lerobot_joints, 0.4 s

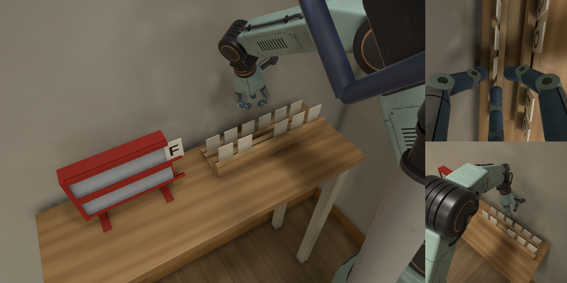R joints -28 23 88 -27 62 -126, 514 169 178, 21 -28 -94, -94 21 -27, 24, tips 0 -20 147, 17 10 147, -17 10 147. Torso joints 283. Base. Camera -154 444 765, 67 -14 -73, -25 -97 -5
{"j1.pos": -27.6, "j2.pos": 22.7, "j3.pos": 87.8, "j4.pos": -26.9, "j5.pos": 62.2, "j6.pos": -125.9, "grip.pos": 17, "thumb_x.pos": 0.0, "thumb_y.pos": -20.0, "thumb_z.pos": 146.6, "index_x.pos": 17.2, "index_y.pos": 10.1, "index_z.pos": 146.6, "middle_x.pos": -16.8, "middle_y.pos": 9.6, "middle_z.pos": 146.6, "t1.pos": 282.6, "forward.pos": 0.0, "left.pos": 0.0, "turn_left.pos": 0.0}

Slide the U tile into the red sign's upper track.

{"j1.pos": -26.6, "j2.pos": 33.1, "j3.pos": 81.5, "j4.pos": -31.3, "j5.pos": 67.7, "j6.pos": -149.9, "grip.pos": 17, "thumb_x.pos": 0.0, "thumb_y.pos": -20.1, "thumb_z.pos": 146.9, "index_x.pos": 17.2, "index_y.pos": 10.4, "index_z.pos": 146.5, "middle_x.pos": -17.2, "middle_y.pos": 9.7, "middle_z.pos": 146.7, "t1.pos": 282.6, "forward.pos": 0.0, "left.pos": 0.1, "turn_left.pos": 0.0}
